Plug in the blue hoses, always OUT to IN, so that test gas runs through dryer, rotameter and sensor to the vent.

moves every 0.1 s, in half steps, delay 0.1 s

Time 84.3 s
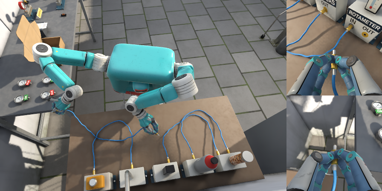C560 R372724352429565473519554582007t500496621i506500622m500517622r486500622e360668413 L517728321553565446483446418007t500505622i505500622m500485622r484500622e549651350

R589510428498452501500m503479488r520503488 L502504475497524499500e515496500
R589512424498450501500m503479488r520503488 L503506472497522499500e515498500
R589512424498450501500m503480489r520503488 L503504472497522499500
R589512424498452501500m503480489r520503488 L503504472497522499500
R590512421496452502500m503479489r520503488e538490437 L503506472497522499500
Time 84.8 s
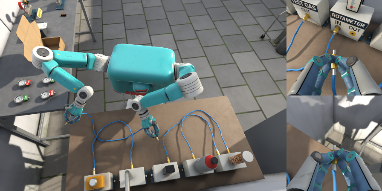C560 R396727332447564444480555581007t500496621i506500622m500517622r486500622e370662395 L518730314541563434464445425007t500505622i505500622m500485622r484500622e554651349

R588512422496450500500m503479488r520503488e538492446 L503506472497522499500
R589512424497450499500m503479488r520503488e534502448 L501504473497524499500
R589512424498450501500m503479488r520503488e530510450 L503504472497524499500
R588512422496452502500m503479488r520503488e530516450 L503506472497524499500
R585510421496452500500m503479488r520503488e532516453 L505506472497522499500
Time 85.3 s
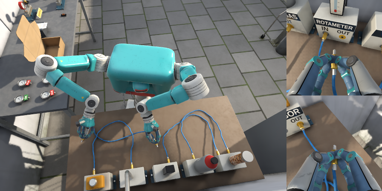C560 R421730309477562425446556563007t500496621i506500622m500517622r486500622e379663380 L518732306526562426448444435007t500505622i505500622m500485622r484500622e560652347

R586510423496450500500m503479488r520503488 L503504472497522499500
R584512424496452502500m503479488r520503488 L504506474497522499500
R571522434498458501500m503479488r520503488 L504518474497520499500
R552532444498468501500m503479488r520503488 L503528477497514499500m499520488
R529544461497482499500m503479488r520503488 L502540479497508499500m499520488
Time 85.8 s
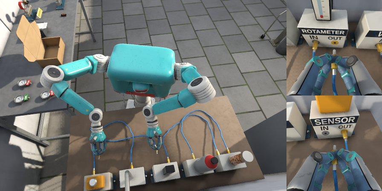C560 R443736289509560421425557534007t500496621i506500622m500517622r486500622e388669368 L518736298512560421437443448007t500505622i505500623m500485622r484500622e566656344

R514550477m503479488r520503488 L502550484m499520488
R506542489m503479488r520503488 L502542490m499520488e487528481
R502526495m503479488r520503488 L502526495m499520488
R498510501m503479488r520503488 L500510500m499520488
Rm504479488r520504488 Lm499520488
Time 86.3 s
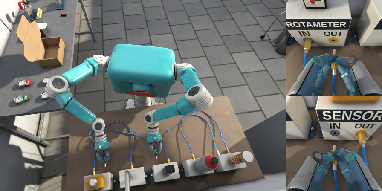C560 R446746284514559421424557530007t500496621i506500622m500517622r486500622e390677363 L518746294510559420435443450007t500505622i505500622m500485622r484500622e564663340

Rm504479488r520504488 Lm499520488
Rm504479488r520504488 Lm499520488r521501487
Rm504479488r520504488 Lm499520488r521501487
Rm504479488r520504488 Lm499520488r521501487
R500496500m504479488r520504488 L500496500r521501488
R502496495m504479488r520504488 L502498495r521501488
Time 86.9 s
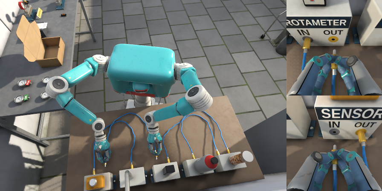C560 R446747284513559421424557530007t500496621i506500622m500517622r486500622e389677363 L519747294510559420435443450007t500505622i505500622m500485622r484500622e564663340

R504496489501500502500m504479488r520504488 L504500489502500499500r521501488
R505496481503498501500m504479488r520504488 L505504482503498501500r521501488
R506496473m504479488r520504488 L507504477m499520489r521501488
R506496473m504479488r520504488 L507502475m499520489r521501488
R507494475m504479488r520504488 L506502478502500499500m499520489r521501488
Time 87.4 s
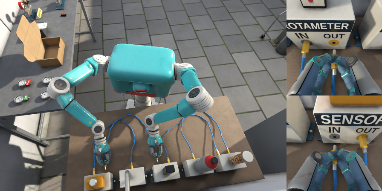C560 R447747279514560421423557530007t500496621i506500622m500517622r486500622e393677361 L520748290511560421436443448007t500505622i505500622m500485622r484500622e566665338

R505494481m504479488r520504488 L504500483m499521488r521501488
R503496486m504479488r520504488 L503496486m499521488r521501488
R502498490m504479488r520504488 L502496490m499521488r521501488
R502498495m504479488r520504488 L502496495m499520488r521501488
Rm504479488r520504488 Lm499520488r521501488
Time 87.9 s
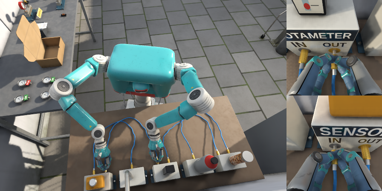C560 R448746274514560421423557530007t500497621i506500622m500517622r486500622e396677359 L520748286511561421436444448007t500505622i505500622m500485622r484500622e567666338

Rm504479488r520504488 Lm499521488r521501488
R501498497500500500500m504479488r520504488 Lm499520488r521501488
Rm504479488r520504488 Lm499520488r521501488
Rm504479488r520504488 Lm499520488r521501488
Rt500517487i472500477m504473482r525504482 L502498495t500482487i472500477m499526483r527501482
R500498496500500500500t500526477i463500460m503462467r536503467 Lt500474477i463500460m499537468r537501468
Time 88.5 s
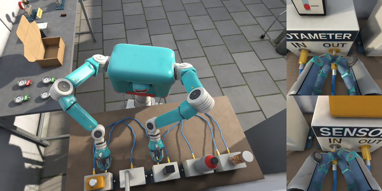C560 R448746274514560422423556530006t500497621i506500622m500517622r486500622e396677359 L520748285511561421436444448006t500504622i505500622m500485622r484500622e567666338

R500498491t500527474i461500456m503461463r538503464 L502498490t500472474i461500456m499539464r539501464
R501500488t500526475i461500455m503461463r538503463 L505500487i461500455m499539464r539501463
R502500484m503461464r538503463 L505500482r539501463e497502499
R503502481t500525476m503461464r538503463 L507502482m499539464e497502499
R501502482m503461464r538503464 L507502482m499539464
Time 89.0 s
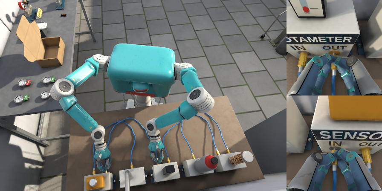C560 R448746273514561422423557530004t500499620i506500622m500516621r486500621e397677358 L521748284510561421436444448004t500503620i505500622m500485621r485500621e566666338

R501502478m503461464r538503464 L507502477m499539464
R502502475m503461464r538503464 L508502474m499539464
Ri461500456r538500463 L508502474m499539464r539501464
Lm500539463r539500463
hold
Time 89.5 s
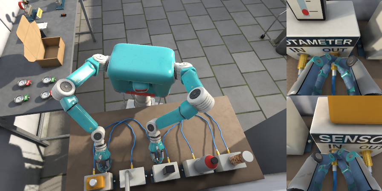C560 R448746271514561422423556530004t500499619i506500622m500516621r486500621e398677358 L521748283510561422435444448004t500502620i505500622m500485621r485500621e567666338

R502502484
R501502487
R500502491 L505502491
R500500496 L503500497
R499500503 L502500504
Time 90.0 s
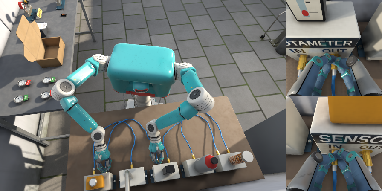C560 R448746271514561422423556530004t500499620i506500622m500516621r486500621e398677358 L521748283510561421436444448004t500502620i505500622m500485621r485500621e567666338

R499498507 L501500506
L501498506
R499498507
L501498506
hold
Rt500519484i468500471m500469477r530500476 Lt500480484i468500471m500531477r531500477
Rt500506496i489500494m500489495r510500495 Lt500494496i489500493m500511495r510500495
R500498504t500499500i501500500m500501500r499500500 Lt500501500i501500500m500499500r499500500
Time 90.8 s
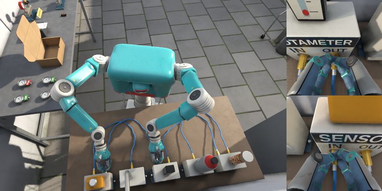C560 R448746272514560421423557530004t500499620i506500622m500516621r486500621e397677358 L521748283511560421436444448004t500503620i506500622m500485622r485500621e567666338

Rt500498500i502500500m500502500r498500500 Lt500503500i502500500m500498500r498500500
Rt500497500i502500499m500503500r497500500 Lt500503500i502500500m500497500r498500500
R500500504t500495500i503500499m500503500r496500500 Lt500505500i503500499m500496500r497500500
Rt500485501i512500499m500512500r488500500 L500500504t500514501i513500499m500488500r488500500
R500496504t500484502i512500500m500513500r486500500 L500498504t500514502i513500500m500488500r487500500
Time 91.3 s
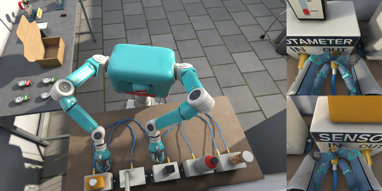C560 R448747272514561422423556530014t500494620i511500623m500521622r482500622e397677358 L521748283511561421436444448014t500508621i510500623m500480622r480500622e567666338

R501494506t500487503m500508501r492500501 L499496507t500512502m500493501r490500501
R499496507t500493502i506500501m500500501r499500501 L499496507m500500501r498500501
R499496507m500495501r505500501 L499496507m500505500r504500500
R500494509t500498500m500493500 L499494507m500505500r507500500
R499488512t500493500i507500500m500501500r498500500 L499490512t500507500i507500500m500497500r499500500
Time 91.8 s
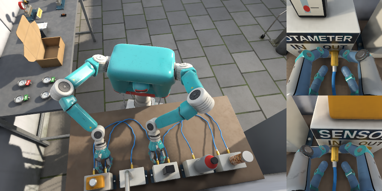C560 R448746273514561422423556530037t500478623i523500623m500528623r474500623e396677359 L521748285511561421436444448035t500522623i522500623m500474623r472500623e566665338

R497482514t500491500i509500500m500505500r493500500 L498482516t500509500i509500500m500493500r495500500
R497476519t500492500 L498476521
R496464530 L496464530e499470518
R494452542 L494452540e500460526
R493442549 L493442549e504458529
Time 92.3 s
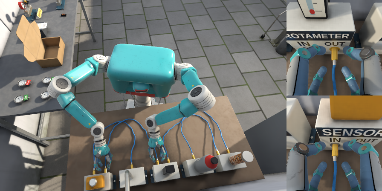C560 R447740279514560422423557530049t500469623i531500623m500531623r469500623e393670364 L520742290511561421436444448049t500531623i531500623m500469623r469500623e567659342

R493442549 L492442552e507458530
R492442547 L493444549e505460531
R493448544 L493450544e502466530
R495460533 L495462533
R496476521 L498474521
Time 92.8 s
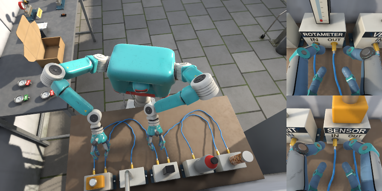C560 R445726291514560422423557530050t500468623i532500623m500531623r468500623e388660374 L518728302511561421436444448050t500531623i531500623m500468623r468500623e568649350

R500488509 L500486511
L500494504
R501496502
hold
hold
